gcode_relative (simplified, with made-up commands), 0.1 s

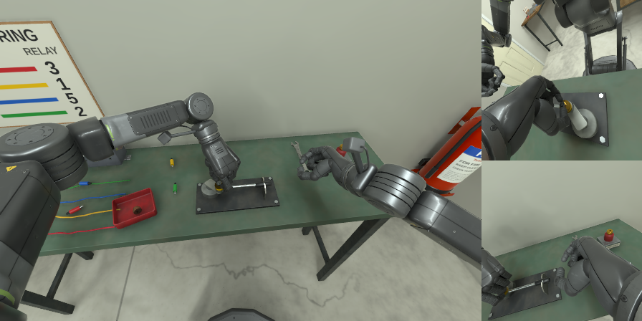R 456 -137 1001, 26 72 -64, 94 -34 0, 5, tips 17 33 106, 18 62 108, 7 44 74, -10 41 66, -21 39 59. L 448 70 925, 0 -1 -100, 75 66 -1, 6, tips 18 -31 107, 18 -59 108, 7 -45 62, -10 -43 56, -22 -42 51. Head 2 45. Camera 87 1 1406, 69 2 -72, 3 -100 0

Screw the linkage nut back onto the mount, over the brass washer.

T1 G91 G1 X-0.2 Y0.4 Z0.1 A0.0 B0.0 C0.0 S5.0
T2 G91 G1 X0.5 Y1.1 Z-0.4 A-0.1 B-0.1 C10.6 S10.2
